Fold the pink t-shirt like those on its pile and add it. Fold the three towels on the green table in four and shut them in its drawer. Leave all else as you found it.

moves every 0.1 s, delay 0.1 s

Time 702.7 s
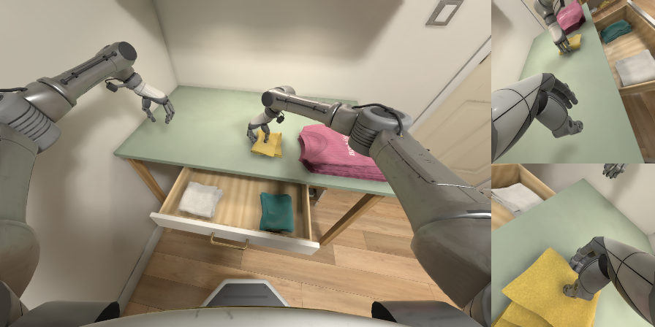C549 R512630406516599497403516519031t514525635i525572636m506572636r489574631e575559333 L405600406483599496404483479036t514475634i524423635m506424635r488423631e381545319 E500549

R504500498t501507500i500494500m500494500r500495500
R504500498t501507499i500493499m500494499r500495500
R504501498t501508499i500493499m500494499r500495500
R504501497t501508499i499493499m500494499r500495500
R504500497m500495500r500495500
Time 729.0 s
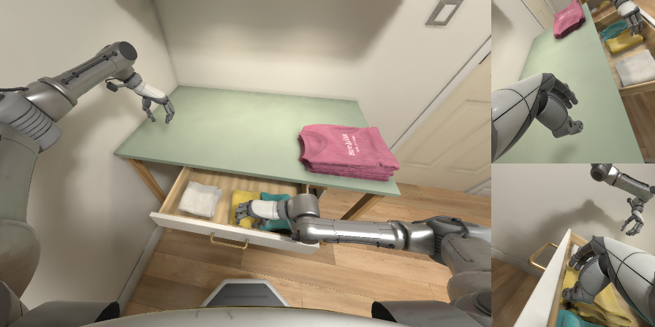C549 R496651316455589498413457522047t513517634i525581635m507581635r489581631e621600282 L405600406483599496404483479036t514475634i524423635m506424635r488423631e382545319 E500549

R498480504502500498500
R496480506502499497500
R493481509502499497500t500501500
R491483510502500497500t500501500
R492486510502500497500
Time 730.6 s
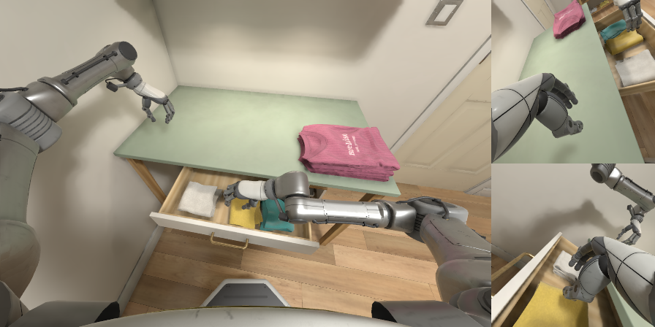C549 R485636328463592508409462517044t514521634i525581635m507581635r489581631e611599296 L405600406483599496404483479036t514475634i524423635m506424635r488423631e382545319 E500549

R474493518508500500500
R474495519508500501500
R474496519508500501500
R475498519508500500500
R476501520509500500500
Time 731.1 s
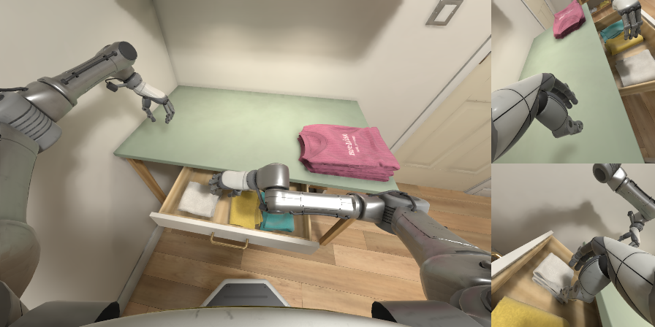C549 R471634339463591520409460512044t514521634i525581635m507581635r489581631e597604303 L405600406483599496404483479036t514475634i524423635m506424635r488423631e382545319 E500549

R476504521509500500500
R477507520508500500500
R478510520508500501500
R478513520508500501500
R481514519507500500500
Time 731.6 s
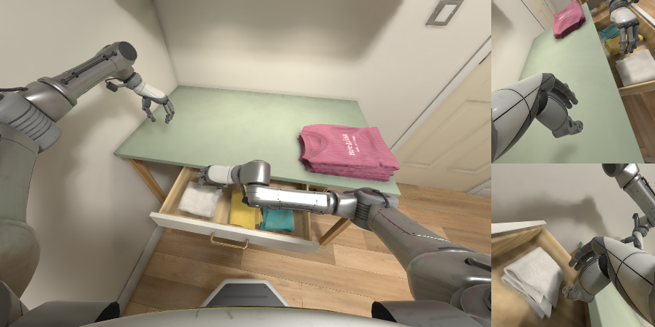C549 R458638351462587532409459505044t514521634i525581635m507581635r489581631e583608306 L405600406483599496404483479036t514475634i524423635m506424635r488423631e382545319 E500549

R484513517506500500500
R488511513505500500500
R492508508504500500500
R497504503
hold
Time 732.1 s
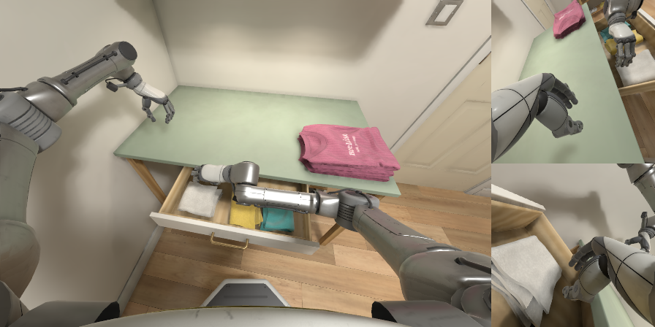C549 R452644357463585538409459502044t514521634i525581635m507581635r489581631e575610307 L405600406483599496404483479036t514475634i524423635m506424635r488423631e382545319 E500549

hold
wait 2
R501499500
hold
R501498500
hold
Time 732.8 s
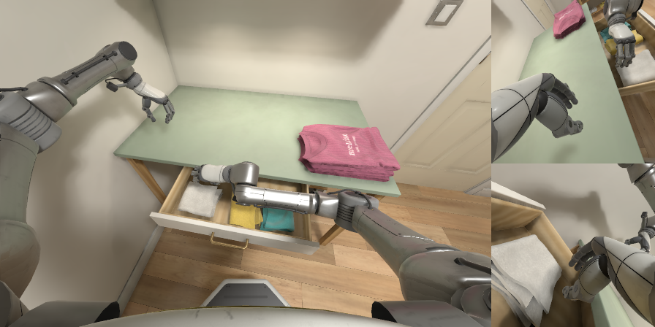C549 R452644357463584538409459502044t514521634i525581635m507581635r489581631e575610307 L405600406483599496404483479036t514475634i524423635m506424635r488423631e382545319 E500549

hold
hold
R501502500
R501505501
R501508502
R501509503
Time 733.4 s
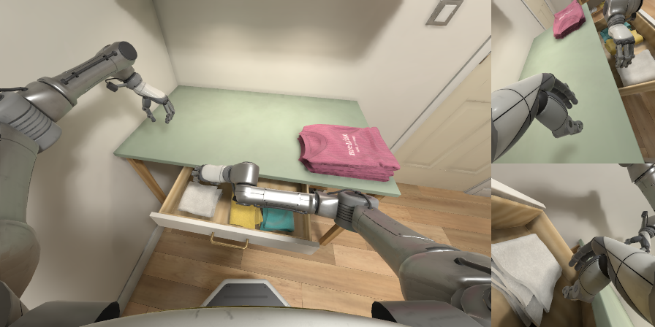C549 R452645358463584538409459502044t514521634i525581635m507581635r489581631e575610306 L405600406483599496404483479036t514475634i524423635m506424635r488423631e382545319 E500549

R501511503
R501512502
R501514501
R501513500
R501512500
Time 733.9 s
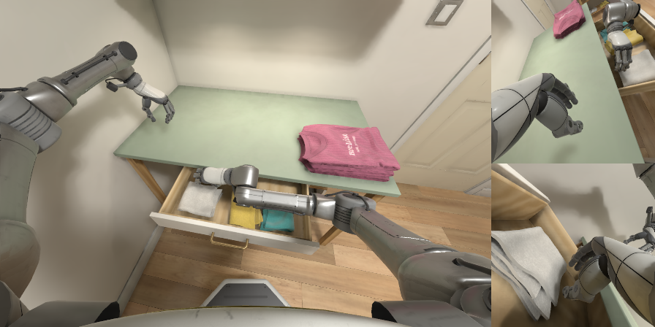C549 R452652359463584538409459502044t514521634i525581635m507581635r489581631e574612305 L405600406483599496404483479036t514475634i524423635m506424635r488423631e382545319 E500549

R501510500
R501508499
R501505499
hold
hold
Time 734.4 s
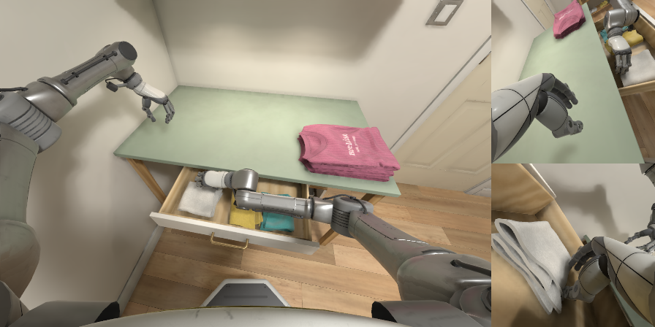C549 R453657360463584539409459502043t514521634i525581635m507581635r489581631e573613304 L405600406483599496404483479036t514475634i524423635m506424635r488423631e382545319 E500549

hold
R502500499
R503499499
R505499498
R506499498
R507499497t500498500
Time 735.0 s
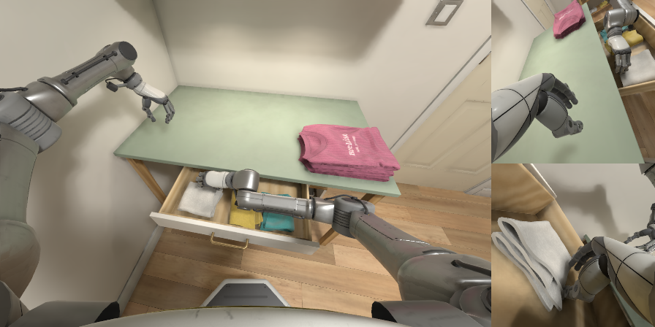C549 R454656359463584539409459502042t514522634i525581635m507581635r489581631e574613304 L405600406483599496404483479036t514475634i524423635m506424635r488423631e382545319 E500549

R508499497
R508500496
R508500496
R506499496500500501500
R505498496
